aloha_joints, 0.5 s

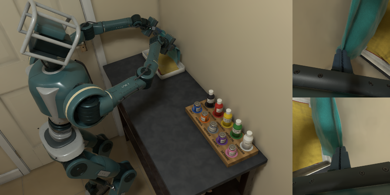R joints 80 -6 -76 40 -137 47 -32, 737 66 971, 75 23 -62, 66 -16 74, 2. L joints 88 26 -91 48 -112 41 -68, 780 250 980, 76 -4 -65, -64 15 -75, 2. Torso joints 371. Base. Camera -150 -1011 1897, 37 62 -69, 80 -60 -11
[1.527, 0.461, -1.596, 0.835, -1.949, 0.712, -1.182, 0.02, 1.392, -0.102, -1.322, 0.695, -2.399, 0.821, -0.551, 0.02, 0.371, 0.000, 0.000, 0.000]

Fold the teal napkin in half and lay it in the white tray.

[1.475, 0.420, -1.601, 0.774, -1.982, 0.629, -1.158, 0.00, 1.351, -0.106, -1.351, 0.656, -2.450, 0.746, -0.523, 0.00, 0.371, 0.000, 0.000, 0.000]
